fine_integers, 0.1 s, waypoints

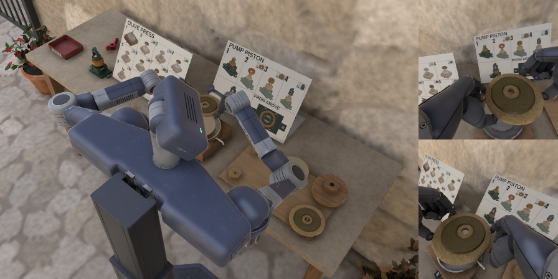R 502 212 200, -15 39 -91, 93 35 -1, 27, tips 16 17 125, 15 76 125, 6 44 74, -10 40 66, -22 39 60. L 460 322 199, 15 -40 -91, -93 -36 0, 28, tips 15 -17 125, 15 -76 125, 6 -44 75, -10 -40 66, -21 -39 60. Base. Camera -357 -465 1315, 49 42 -76, 65 -76 0
50243,21206,19956,-15726,-22761,-3345,2732,1560,1735,12494,1539,7578,12530,624,4356,7409,-1003,4011,6587,-2161,3919,5969,45968,32158,19932,23471,-16072,5180,2791,1460,-1679,12476,1490,-7583,12512,646,-4356,7455,-965,-4006,6584,-2120,-3907,5961,0,0,0

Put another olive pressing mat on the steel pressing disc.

50626,23198,19699,-15823,-22726,-3473,2645,1594,1818,12448,1487,7590,12459,622,4357,7420,-988,4017,6495,-2132,3920,5883,46418,34156,19672,23367,-16306,5164,2762,1457,-1706,12483,1559,-7533,12473,644,-4357,7465,-972,-4014,6453,-2118,-3892,5959,38,-13,0
